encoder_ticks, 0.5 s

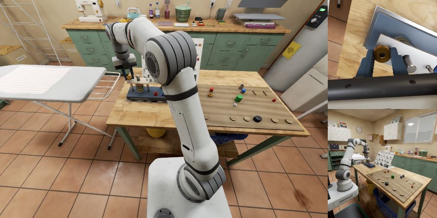R joints -33 28 73 0 78 -168, 561 324 148, 1 0 -100, 36 -93 0, 28. Torso joints 321. Base. Camera 0 146 527, 63 -3 -77, -5 -100 0
1672,2371,2874,2044,2940,140,28,321,0,0,2048

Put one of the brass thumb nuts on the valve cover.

1671,2370,2877,2043,2938,808,1,321,0,0,2048
